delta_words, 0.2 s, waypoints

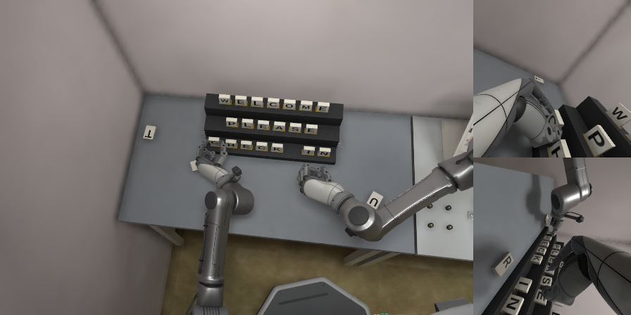R 161 1106 370, 8 56 83, -99 -4 12, 20, tips 14 25 134, 17 76 136, 7 47 80, -11 43 71. L -140 1174 491, 14 34 93, 99 -5 -13, 17, tips 15 -28 134, 16 -74 135, 7 -48 67, -12 -47 60. Base. Camera 2088, -5 94 35, 100 6 0

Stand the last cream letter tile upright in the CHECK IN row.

R down 1 away 1 close 1t500500500i500500500m500500500r500500500 L right 1 down 4 away 2 tipnear 1 close 15t500492499i501508498m500500500r500500500 B500500500
